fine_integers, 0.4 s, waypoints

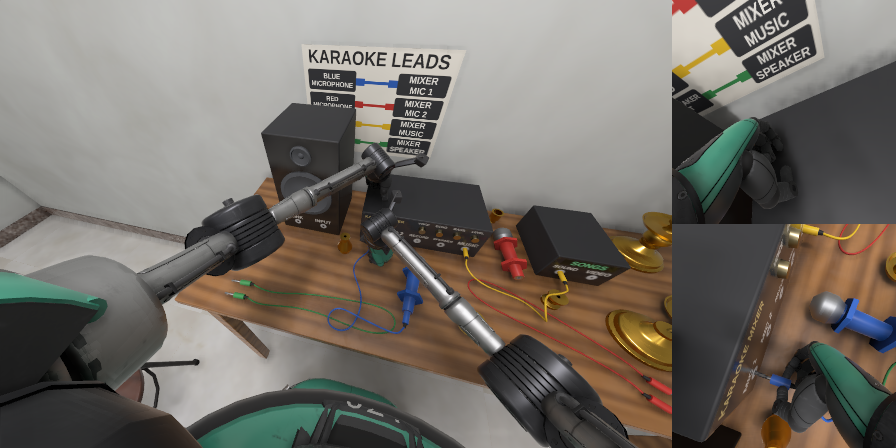R 528 30 30, 43 54 -73, -4 -79 -61, 3, tips 18 33 106, 18 58 108, 7 45 63, -10 43 56, -22 41 51. L 675 9 120, 4 -18 -98, -98 -19 -1, 13, tips 17 -27 105, 17 -67 107, 6 -44 74, -10 -40 66, -21 -39 60. Base. Head 14 45. Camera 99 20 594, 65 17 -74, 24 -97 -1
52780,3014,2976,-24414,2408,-5271,324,1785,3315,10643,1833,5783,10795,661,4494,6301,-994,4331,5593,-2172,4141,5106,67516,867,11976,23249,-19292,2227,1340,1708,-2700,10521,1743,-6714,10718,645,-4367,7393,-983,-4023,6593,-2128,-3930,5954,0,0,0,2445,7856

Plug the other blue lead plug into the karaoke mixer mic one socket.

54315,2997,2860,-24418,2417,-5246,0,1802,3700,10415,1938,5090,10504,663,4493,6310,-1006,4358,5577,-2122,4118,5131,67503,979,10948,23288,-19236,2146,1555,1714,-2495,10932,1640,-6807,10873,641,-4365,7358,-990,-4002,6512,-2105,-3933,5961,5,1,0,2445,7853
